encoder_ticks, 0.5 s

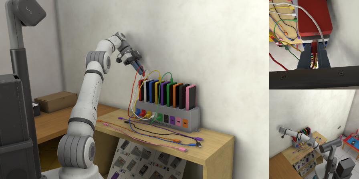R joints -50 42 43 -39 108 -72, 550 381 261, 31 -57 -76, 90 43 5, 12. Torso joints 316. Camera -184 -921 532, 45 86 -24, 88 -47 -4
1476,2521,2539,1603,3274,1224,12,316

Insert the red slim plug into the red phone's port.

1474,2541,2526,1604,3277,1225,0,316
